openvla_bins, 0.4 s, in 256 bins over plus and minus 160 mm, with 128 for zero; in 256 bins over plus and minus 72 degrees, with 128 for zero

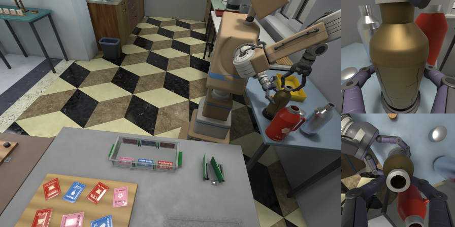R 674 -149 980, -6 71 71, 82 44 -36, 42, tips 0 -29 146, 0 29 147. L 669 -76 1057, 33 84 -44, -93 21 -29, 79, tips 0 51 146, 0 -45 146. Base. Camera 1552, 6 -71 -71

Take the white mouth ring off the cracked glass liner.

128 128 128 128 128 128 46 128 149 119 128 97 112 128 128 128 128 128 128 129 128 128 128 128 128 128 128 128 128
